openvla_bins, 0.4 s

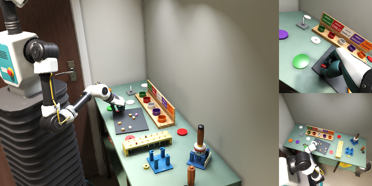R -131 109 1662, -3 79 62, 91 -24 35, 8, tips 15 31 125, 15 65 125, 7 43 74, -10 40 66, -21 39 60. Base. Camera 873, -6 -89 -46

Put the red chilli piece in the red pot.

128 128 128 128 128 128 0 128 130 128 129 123 128 128 128 128 128 128 128 128 128 128 128 128 128
